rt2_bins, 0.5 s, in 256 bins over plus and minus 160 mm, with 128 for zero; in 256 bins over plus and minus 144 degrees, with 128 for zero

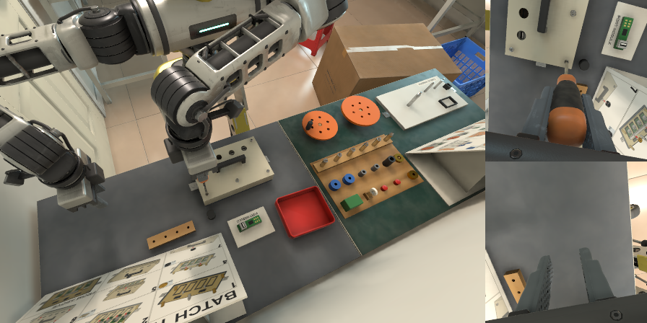R 292 -389 913, 0 0 -100, -100 9 0, 31. L 378 -166 1006, -1 0 -100, 100 -9 -1, 29. Base. Camera 607 -212 1451, -40 26 -88, 48 88 5

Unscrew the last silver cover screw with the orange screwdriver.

0 138 210 133 128 128 128 174 125 184 163 124 126 103 252 128 128 128
